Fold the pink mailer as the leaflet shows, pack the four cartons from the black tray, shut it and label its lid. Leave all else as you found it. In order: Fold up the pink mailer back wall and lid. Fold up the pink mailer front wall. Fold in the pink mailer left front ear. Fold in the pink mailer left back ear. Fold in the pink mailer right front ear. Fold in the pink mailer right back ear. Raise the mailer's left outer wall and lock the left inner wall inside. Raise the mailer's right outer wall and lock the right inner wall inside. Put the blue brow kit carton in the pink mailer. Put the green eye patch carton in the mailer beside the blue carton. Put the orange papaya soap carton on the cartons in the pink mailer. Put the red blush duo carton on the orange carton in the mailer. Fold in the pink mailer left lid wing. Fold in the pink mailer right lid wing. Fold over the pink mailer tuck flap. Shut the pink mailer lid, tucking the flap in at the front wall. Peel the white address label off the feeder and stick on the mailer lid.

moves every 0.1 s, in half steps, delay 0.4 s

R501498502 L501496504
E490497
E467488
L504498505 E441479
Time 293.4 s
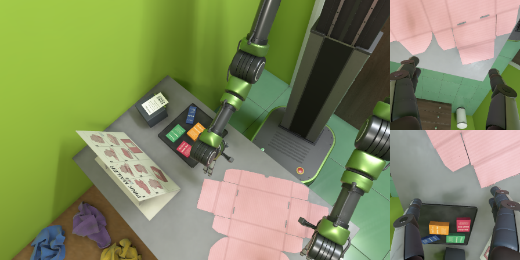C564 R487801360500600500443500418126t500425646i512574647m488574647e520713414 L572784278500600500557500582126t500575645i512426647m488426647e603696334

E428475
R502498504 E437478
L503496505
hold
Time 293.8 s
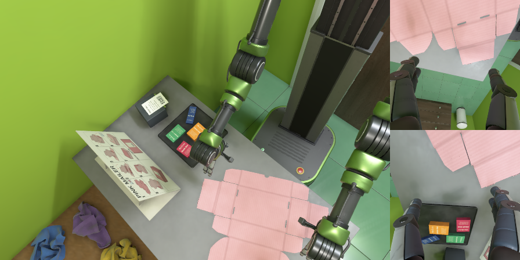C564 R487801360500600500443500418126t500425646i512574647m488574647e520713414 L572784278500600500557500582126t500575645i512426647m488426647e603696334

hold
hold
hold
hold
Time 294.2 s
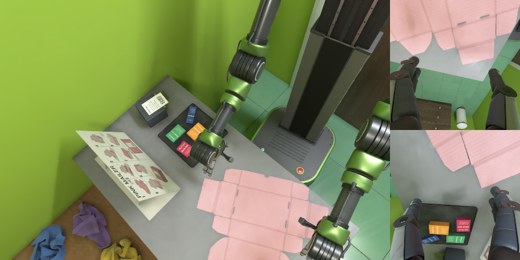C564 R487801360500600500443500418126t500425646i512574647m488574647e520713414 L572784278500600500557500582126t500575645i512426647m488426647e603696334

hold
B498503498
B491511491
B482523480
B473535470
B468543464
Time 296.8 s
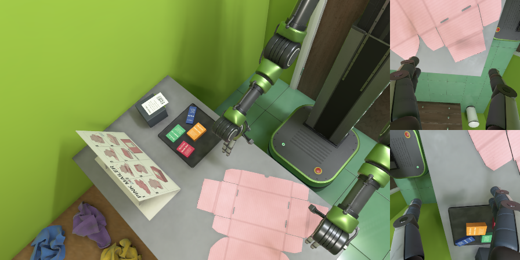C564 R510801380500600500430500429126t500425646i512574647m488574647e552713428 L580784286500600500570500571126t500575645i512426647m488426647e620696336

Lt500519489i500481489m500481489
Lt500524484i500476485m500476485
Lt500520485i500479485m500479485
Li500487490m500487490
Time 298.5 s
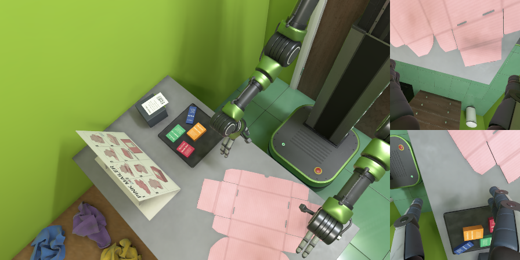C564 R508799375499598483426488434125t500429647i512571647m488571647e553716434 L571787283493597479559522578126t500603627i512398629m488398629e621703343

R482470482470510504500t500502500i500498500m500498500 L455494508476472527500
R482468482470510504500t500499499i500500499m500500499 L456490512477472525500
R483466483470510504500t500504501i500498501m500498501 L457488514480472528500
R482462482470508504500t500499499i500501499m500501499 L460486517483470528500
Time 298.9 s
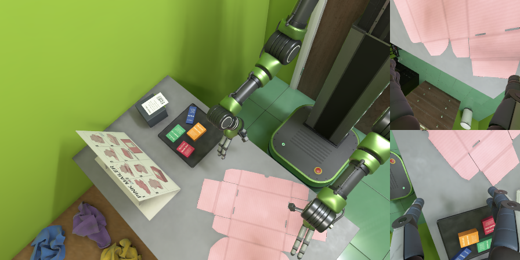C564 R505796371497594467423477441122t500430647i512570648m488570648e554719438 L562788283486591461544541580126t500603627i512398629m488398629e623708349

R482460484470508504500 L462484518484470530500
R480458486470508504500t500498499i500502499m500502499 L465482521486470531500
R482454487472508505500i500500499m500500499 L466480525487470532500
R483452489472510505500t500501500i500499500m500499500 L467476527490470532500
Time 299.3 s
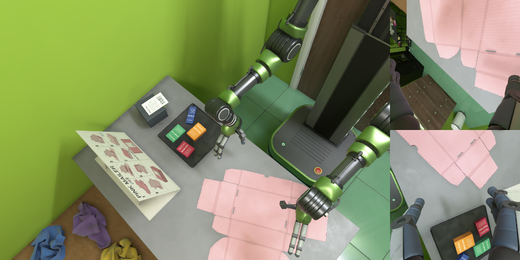C564 R501791367493587452420466450120t500432646i512568647m488568647e556721442 L555787284481583448524555580126t500603627i512398629m488398629e625713356

R482450490470510507500t500505501i500496501m500496501 L470476530493470532500
R482448493470510507500t500501500i500499500m500499500 L470474532494472534500
R483448494470508507500t500503501i500496501m500496501 L474472534496472535500
R482444496472508505500t500499500i500501500m500501500 L474472537498472535500
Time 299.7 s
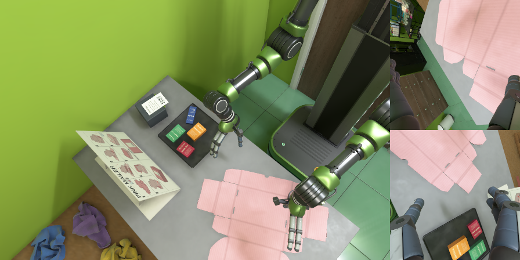C564 R498784364489578439419457459121t500430645i512569646m488569646e558723446 L548784287478575438500564577126t500603627i512398629m488398629e629717362

R483442497472508505500i500500499m500500499 L479470538500472537500
R483440500472508508500i500501500m500501500 L480470539503472537500
R483438500472510508500t500504501i500496501m500496501 L483468542504472538500
R486436503472508508500t500501499i500499500m500499500 L483466545507472538500
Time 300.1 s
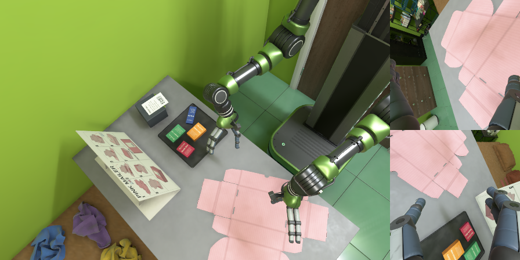C564 R495775363483567428419448472116t500433646i512566647m488566647e560724449 L543780292475569432476564573126t500603627i512398629m488398629e633721368

R486434506472508508500t500504501i500495501m500495501 L484464547508474540500
R486432508472508508500t500500499i500500499m500500499 L486464548511476540500
R487432510472510508500t500504501i500497501m500497501 L487462549511476540500
R487430510472510508500t500500499i500501499m500501499 L488462551514478540500
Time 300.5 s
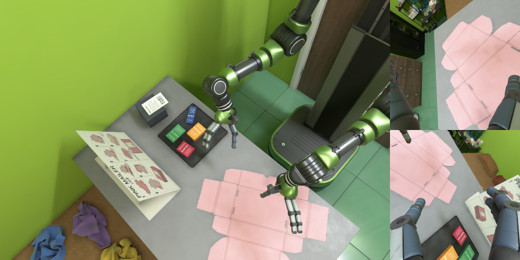C564 R491766362477555420420442484114t500434646i512565647m488565647e563726453 L540775298473564429452555568126t500603627i512398629m488398629e637724373

R490428513472508508500t500503500i500497500m500497500 L493462552515478541500
R491426514473508510500t500498499i500502499m500502499 L493460552518480541500
R491426517473508510500t500499500i500501500m500501500 L495458555520480540500
R493430518474508508500i500501500m500501500 L494458554520482540500
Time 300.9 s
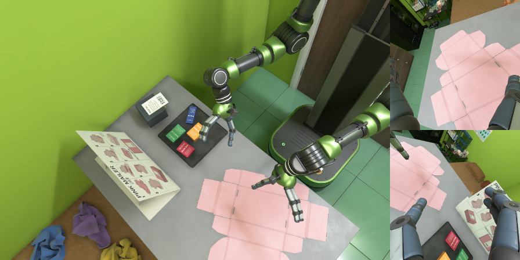C564 R489755363470540413422437497109t500437646i512563647m488563647e566727456 L537769306469562428432538563126t500603627i512398629m488398629e642727378

R497448514480506506500 L497468540514488528500
hold
R501488504
R501496501499500501500
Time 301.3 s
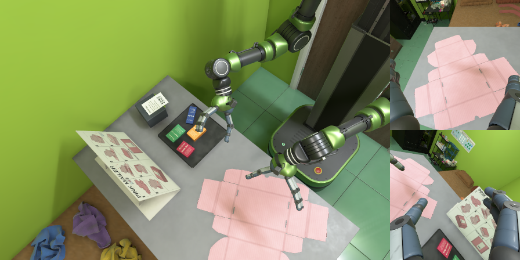C564 R487743365465526410426434510110t500436646i512563647m488563647e569728459 L535763314463562431419515557126t500603627i512398629m488398629e648729382

hold
hold
hold
hold
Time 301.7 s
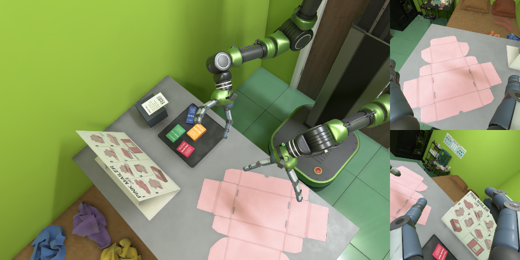C564 R486738367462519409427433516110t500436646i512563647m488563647e570729460 L535760318460562432416505554126t500603627i512398629m488398629e650729384

R504496501 L506498503
R504496501
L504498501
R504498501
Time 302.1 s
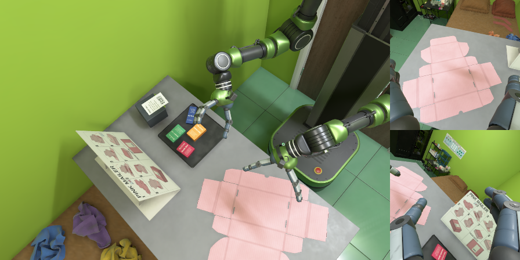C564 R486738367462519409427433516110t500436646i512563647m488563647e570729460 L535760318460562432416505554126t500603627i512398629m488398629e650729384

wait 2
R503500500 L503500500
R503508500e499510499 L501508501e499510499
R503522500e499524499 L501522501e499524499
R503538500e499540499 L501538501e499540499
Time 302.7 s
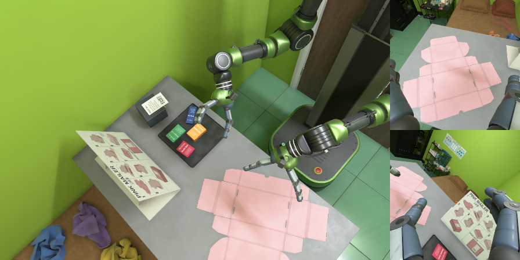C564 R486737367463519409427433516110t500436646i512563647m488563647e570729460 L535760318460562432416505554126t500603627i512398629m488398629e650729384

R503550500e499550499 L503550500e499550499
R501562501e500554500 L503562500e500554500
R501564501e500556500 L503564500e500556500
R501562501e500556500 L504562501e499556499
R503556500e499556499 L503558503e499556499
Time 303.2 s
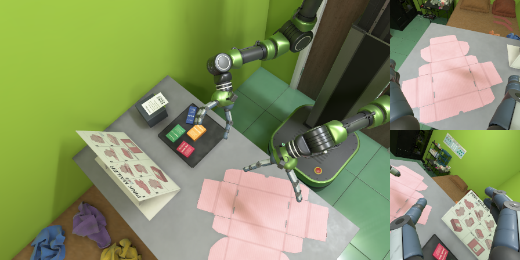C564 R486742367462519409427433516110t500436646i512563647m488563647e570734460 L535764318460562432416505554126t500603627i512398629m488398629e650734384

R503554500e499556499 L503556503e499556499
R503554500e499556499 L501556501e499556499
R503556500e499556499 L503556500e499556499
R501552501e499556499 L503552500e499556499
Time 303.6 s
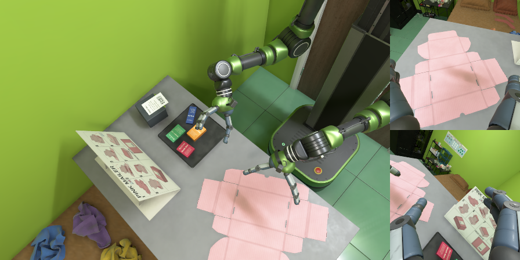C564 R486752367462519409427433516110t500436646i512563647m488563647e570743460 L535774318460562432416505554126t500603627i512398629m488398629e650743384

R501552501e499556499 L503552500e499556499
R503554503e499556499 L503554500e499556499
R504554501e499556499 L503554500e499556499
R503554500e499556499 L501554501e499556499
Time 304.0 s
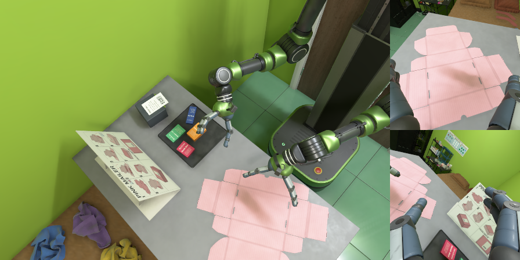C564 R486761367462519409427433516110t500436646i512563647m488563647e570752460 L535784318460562432416505554126t500603627i512398629m488398629e650752384

R503554500e499556499 L501554501e499556499
R503554500e499556499 L501554501e499556499
R501552501e499556499 L501552501e499556499
R501544501e497556497 L503544500e499556499
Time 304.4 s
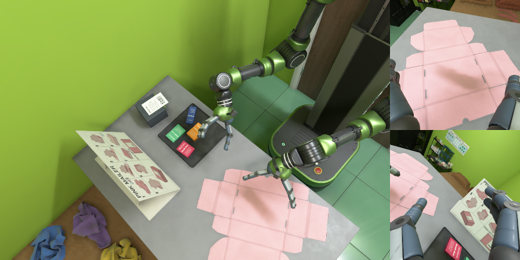C564 R486770367463519409427433516110t500436646i512563647m488563647e571761460 L535793318460562432416505554126t500603627i512398629m488398629e650761384

R501532501e496546499 L503532500e499546499
hold
hold
hold
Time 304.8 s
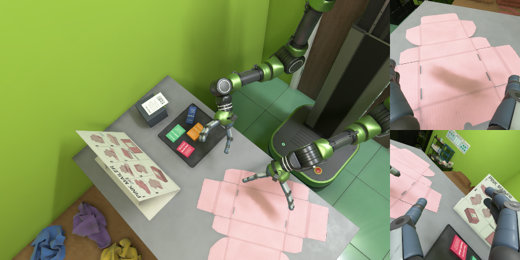C564 R486779367463519409427433516110t500436646i512563647m488563647e570770460 L535802318460562432416505554126t500603627i512398629m488398629e650770384

hold
L496534493
L490564484
L487586479
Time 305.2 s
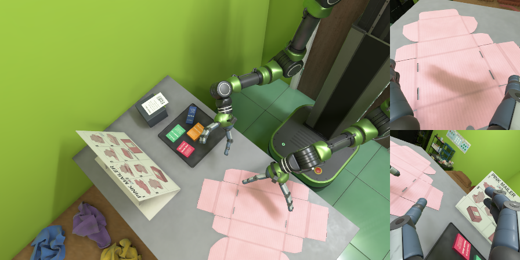C564 R486782367462519409427433516110t500436646i512563647m488563647e570774460 L535805318460562432416505554126t500603627i512398629m488398629e650774384

L487584479
L492568486
L497548494
L501534499
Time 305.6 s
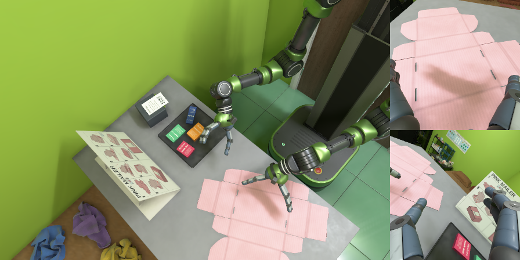C564 R486782367462519409427433516110t500436646i512563647m488563647e570774460 L534811317460562432416505554126t500603627i512398629m488398629e649774383

L503526500
L503518500
hold
hold
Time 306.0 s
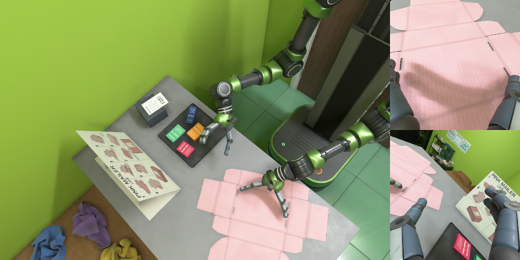C564 R486782367462519409427433516110t500436646i512563647m488563647e570774460 L532821314460561432416505554126t500603627i512398629m488398629e646773381

hold
R496514490497494508500i500501500m500501500 L508508506500502500500t500499500
R490528479496490518500t500505501i500496501m500496501 L518510516500506500500
R486540472494486525500t500502500i500497500m500497500 L537510540500516500500
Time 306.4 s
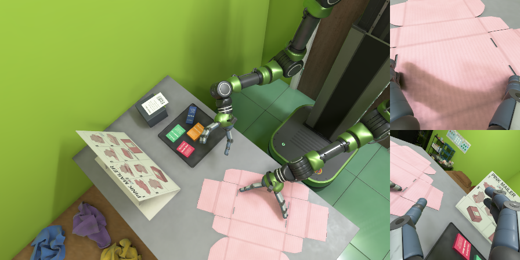C564 R486782367463519409427433516110t500436646i512563647m488563647e570774460 L532824314460561432416505554126t500603627i512398629m488397628e646773381

R486544469493484527500t500506501i500495501m500495501 L556510565501526499500
R485544467493482527500t500516501i500487501m500487501 L570510585501532499500t500502498
R485544467493482527500t500500499i500500499m500500499 L577510595500536497500t500503497m500501501
R483546469494482528500t500507500i500494500m500494500 L577510598500536497500t500504497
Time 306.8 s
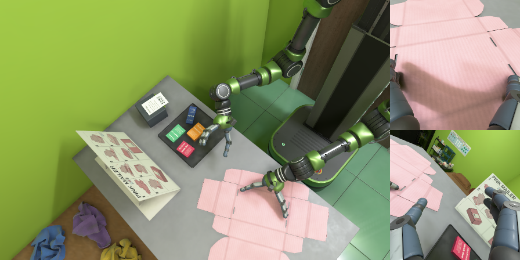C564 R485786364465514407432428515106t500438646i512561647m488561647e568773459 L534824316457561433418504556126t500601628i512398629m488397628e648773382

R483546469494484528500t500495499i500504499m500504499 L576510599499538499500t500504496
R482546467494484528500t500497499i500501499m500501499 L574510598499538499500t500504496
R482546467494484528500t500497499 L573508597500536500500
R482546467494482528500t500503500i500497500m500497500 L569510587501534499500
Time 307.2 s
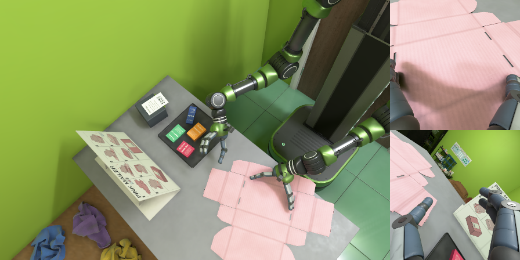C564 R482793359473505404442419511094t500445647i512556647m488556647e563771456 L544824330447561442429504570126t500601628i512398629m488397628e662776389

R483542469494484525500t500499500i500499500m500499500 L558510572499528499500t500505496m500503502
R489530477496488518500t500500499 L538508550499520499500
L522508528t500504496
hold
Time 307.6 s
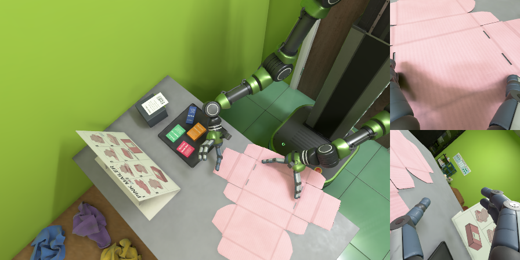C564 R479800353482498402455411510095t500444646i512556647m488556647e555768451 L555824344436561453443504582126t500601628i512398629m488396627e676775396

hold
L506508506t500500499
Rt500500501 Lt500501499
hold
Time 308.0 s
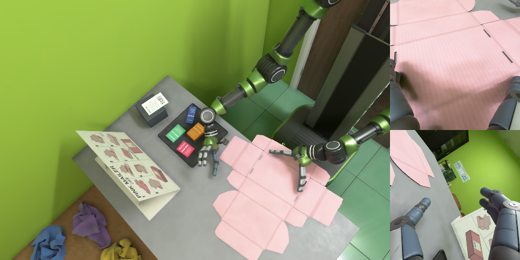C564 R478804350488495401462408510094t500444645i512555647m488555647e550765448 L559824350433561458450505587126t500605625i512398629m488398629e680775399

Lt500502498
R500500500
hold
R500498500
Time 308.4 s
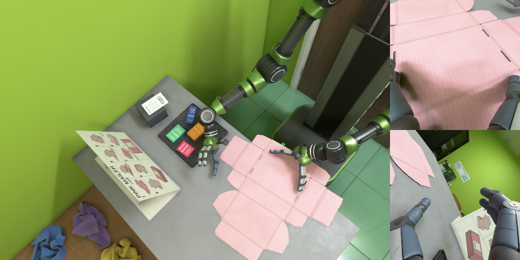C564 R478804351488495401462408509094t500443646i512555647m488555647e550765448 L559824350433561458451505587126t500604626i512398629m488398629e680775399

Lt500501499m500500501
Lm500499500
Lt500500499m500501500
Lm500501500
L504500501
L503486497501498499500t500502498
L494480489500492500500
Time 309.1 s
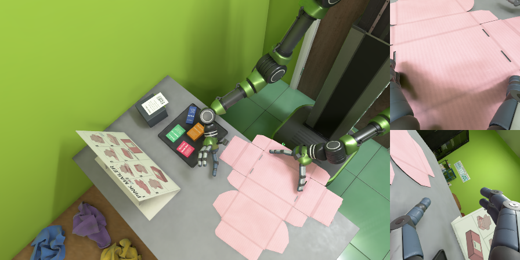C564 R478804351488495401462408509094t500444646i512555647m488555647e549765448 L559824350433561458451505587126t500604626i512398629m488397629e680775399

L480484477500482500500t500504496
L475492474500478500500t500503498
L482508482t500502498
L492518491500490500500
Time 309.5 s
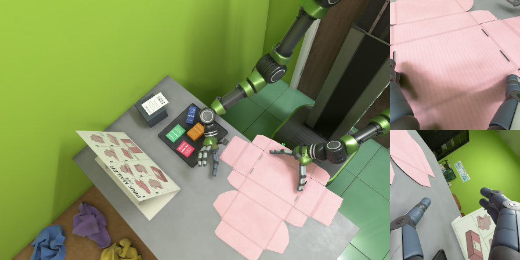C564 R478804350488495401462408509094t500444646i512555647m488555647e549765448 L559823350433562459451504587126t500601629i512398629m488399629e680775399

L499524496
L504520501499502501500t500501499
L510516507500508500500m500498499
R501500499 L515516513500514500500t500502498
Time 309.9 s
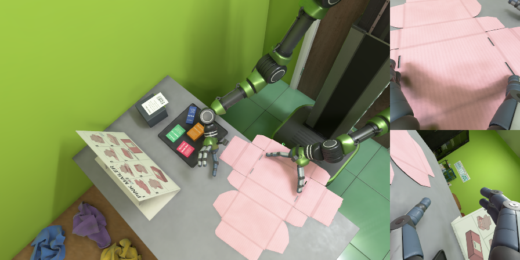C564 R478804350488495401462408509094t500444646i512555647m488555647e550765448 L556823347437562453442504582126t500603627i512398629m488399630e677775397

L520516517500520497500t500502498
L525514520500522497500t500503498
L527514521500522497500t500503497
L524514519499520499500t500503498
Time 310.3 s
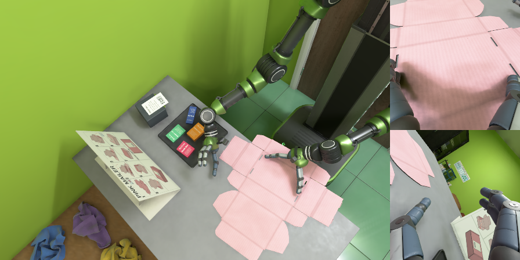C564 R478804351488495401462408510094t500444646i512555647m488555647e549765448 L556824347437561452443504582126t500601628i512398629m488397628e677775397

Lm500501500
Lt500501499
L508514506501504499500m500501500
Lm500501500
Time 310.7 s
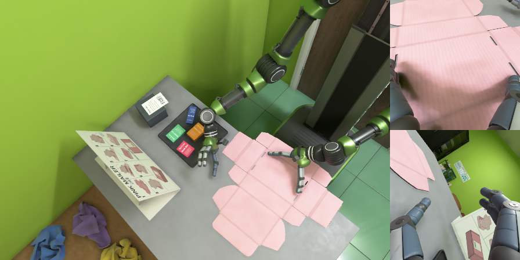C564 R478804350488495401462408509094t500444646i512555647m488555647e549765448 L558824349432561459451505587126t500603626i512398629m488396628e679775399

hold
L507512507500502500500t500499500
R503500494 L507510507493502507500
R503502489500498500500 L508508509484500515500t500499501
